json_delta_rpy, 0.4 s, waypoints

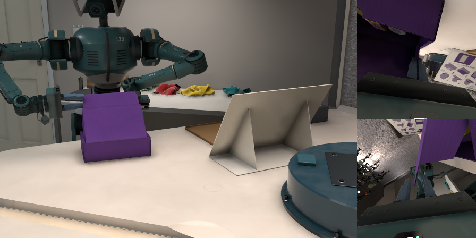R 451 -137 197, -1 100 2, -31 1 -95, 30. L 472 81 122, 91 3 -42, -6 100 -4, 2. Base. Camera 2005 -180 542, -93 25 -27, 26 96 -1

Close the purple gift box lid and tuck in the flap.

{"right": {"position": {"x": -0.1, "y": 2.4, "z": 0.0}, "rotation": {"roll": 0.0, "pitch": 0.1, "yaw": -0.2}, "grip": 0.20}, "left": {"position": {"x": -4.5, "y": -0.3, "z": 2.0}, "rotation": {"roll": 0.0, "pitch": 0.4, "yaw": 0.1}, "grip": 0.16}, "base": {"forward": 0.0, "left": 0.1, "turn_left": 0.0}}
